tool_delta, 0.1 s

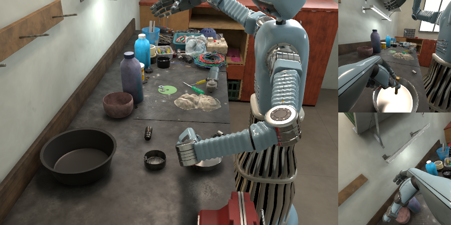R -23 332 1388, -65 34 -68, -65 22 73, 108, tips 16 23 126, 25 155 127, 7 155 127, -11 156 122, -28 156 103. L 131 733 966, 63 73 27, 36 3 -93, 0, tips 17 -73 127, 18 -95 127, 7 -69 66, -10 -65 57, -22 -63 51. Camera 817, 0 52 85, 100 -1 0

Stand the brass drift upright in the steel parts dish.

R500500500 L492499507500500500501t501495498i501505498m500501499r500500500l501500500
